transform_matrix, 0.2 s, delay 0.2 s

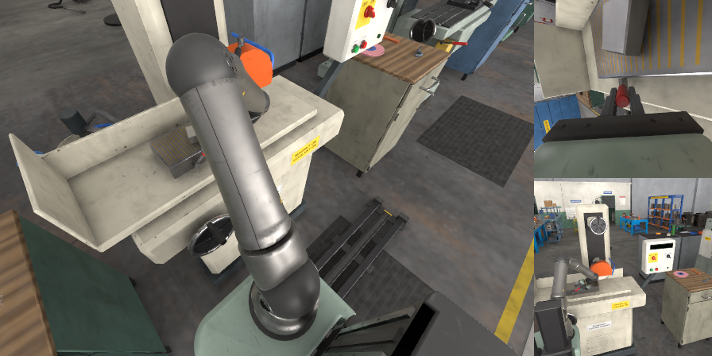R 512 -116 73, 28 74 -61, -1 -64 -77, 19. Base. Camera -12 100 616, 45 -41 -79, -67 -74 0
matrix: 0.960 -0.005 0.279 0.512 -0.218 -0.637 0.739 -0.116 0.174 -0.771 -0.613 0.073; gripper: 0.019
base: 0.000 0.000 0.000

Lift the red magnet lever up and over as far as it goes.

matrix: 0.961 -0.008 0.277 0.513 -0.208 -0.680 0.703 -0.113 0.183 -0.734 -0.655 0.076; gripper: 0.010
